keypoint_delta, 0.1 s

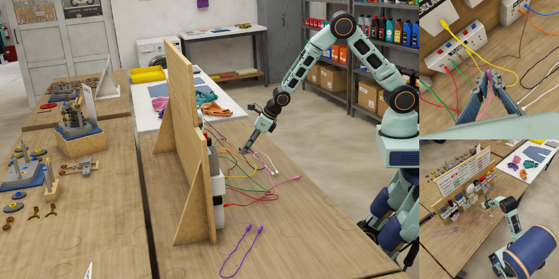R 88 705 1766, -56 82 15, 25 0 97, 10. Base. Camera 855, -3 34 94, 100 10 0

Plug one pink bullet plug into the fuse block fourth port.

R477507519504500486493500467 B500500500
